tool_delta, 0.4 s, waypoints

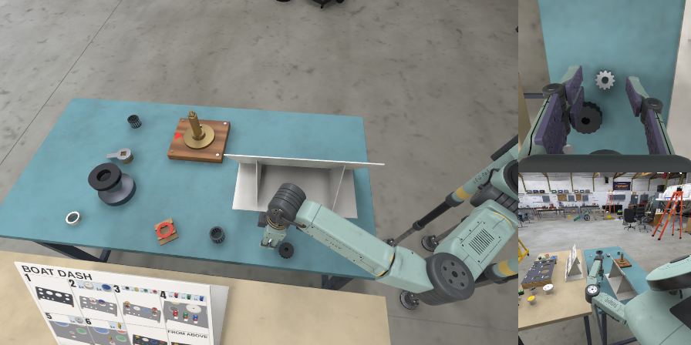R 7 809 277, -17 98 3, 13 0 99, 49. Base. Camera 858, -2 85 53, 100 3 0

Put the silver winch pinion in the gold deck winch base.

R494500525500500500500
